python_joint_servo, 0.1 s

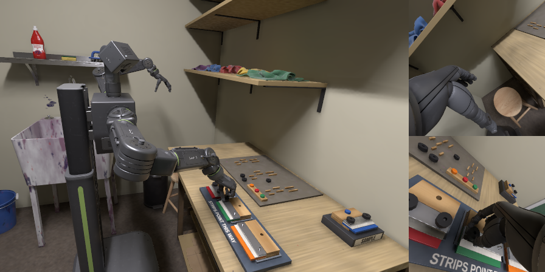R joints 99 93 -117 123 45 -54 64, 433 -417 56, 0 0 -100, 95 -31 0, 3, tips 0 28 104, 24 49 105, 6 38 59, -8 35 52, -18 34 47. L joints 38 119 -15 109 115 -70 10, 378 448 372, 0 0 -100, -100 0 0, 81, tips 13 10 103, 18 -89 104, 3 -90 105, -11 -90 102, -24 -88 86. Torso joints 665. Base. Camera 27 -1065 559, 39 87 -31, 92 -40 6
right.servo_j([1.724, 1.626, -2.044, 2.139, 0.788, -0.939, 1.121])
right.gripper.move(0.003)
right.move_thumb(0.000, 0.028, 0.104)
right.move_index(0.024, 0.049, 0.105)
right.move_middle(0.006, 0.038, 0.059)
right.move_ring(-0.008, 0.035, 0.052)
right.move_little(-0.018, 0.034, 0.047)
left.servo_j([0.666, 2.076, -0.261, 1.894, 2.006, -1.215, 0.172])
left.gripper.move(0.081)
left.move_thumb(0.013, 0.010, 0.103)
left.move_index(0.018, -0.089, 0.104)
left.move_middle(0.003, -0.090, 0.105)
left.move_ring(-0.011, -0.090, 0.102)
left.move_little(-0.024, -0.088, 0.086)
torso.move(0.665)
base.move(0.000, 0.000, 0.000)

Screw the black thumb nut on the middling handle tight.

right.gripper.move(0.000)
right.move_thumb(0.013, 0.037, 0.102)
right.move_index(0.018, 0.039, 0.100)
right.move_middle(0.006, 0.038, 0.058)
right.move_ring(-0.008, 0.035, 0.051)
